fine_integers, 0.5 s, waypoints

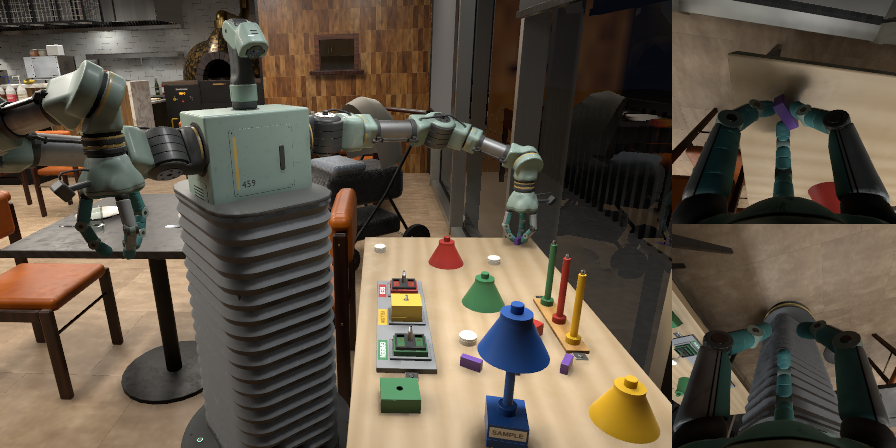R 354 -378 289, 0 0 -100, -99 -13 0, 33, tips 0 -25 147, 21 13 147, -21 12 147. L 310 755 26, 1 0 -100, 100 -4 1, 19, tips 0 15 148, 15 -10 148, -15 -10 148. Base. Camera 1144 -496 559, -79 53 -32, 57 82 -3
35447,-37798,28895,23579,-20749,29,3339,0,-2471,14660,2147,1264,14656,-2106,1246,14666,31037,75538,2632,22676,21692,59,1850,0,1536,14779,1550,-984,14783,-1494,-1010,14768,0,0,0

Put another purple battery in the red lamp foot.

35396,-37827,28907,23587,-20756,20,3332,0,-2535,14670,2144,1252,14661,-2096,1240,14670,32029,66025,8331,20092,24093,31,375,0,595,14356,1257,-318,14585,-1159,-324,14512,2,0,-5
